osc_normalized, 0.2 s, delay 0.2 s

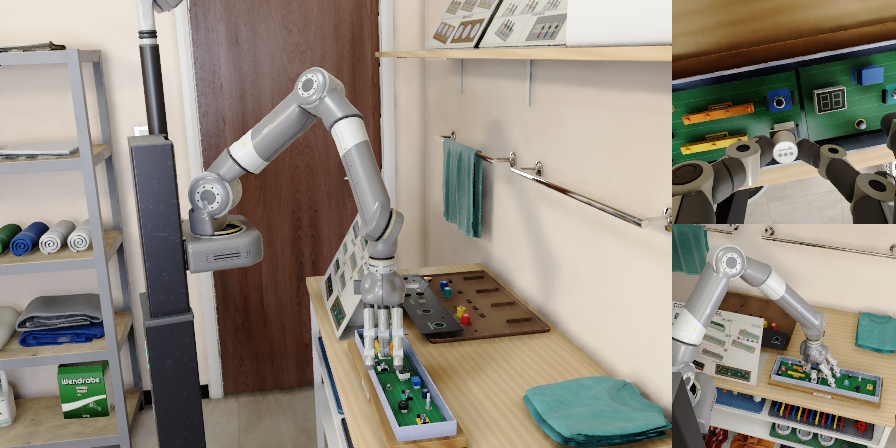R 343 -456 91, -2 -6 -100, -40 -91 6, 18, tips 0 -21 175, 30 95 177, 0 20 178, -30 99 175. Base. Camera -190 -1717 738, 31 92 -26, 94 -33 -4

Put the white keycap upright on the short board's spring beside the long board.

[-0.005, -0.002, -0.005, 0.000, 0.000, 0.000, 0.96, 0.000, 0.000, 0.000, 0.000, 0.000, 0.000, 0.000, 0.000, 0.000, 0.000, 0.000, 0.000, 0.000, 0.000, 0.000]
